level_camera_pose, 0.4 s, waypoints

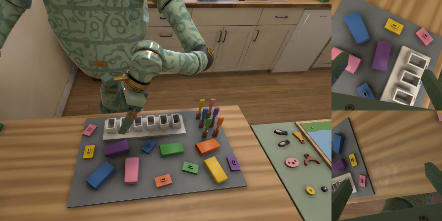R -534 381 415, 38 88 -29, -92 39 -1, 110. L -128 437 395, -44 88 -15, -32 0 95, 110. Base. Camera 626, 3 72 70, 100 -4 0
R366595354538588471408539499110 L468609349456588485468500595110 B500500500

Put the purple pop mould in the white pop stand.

L468632348456588485467499594069
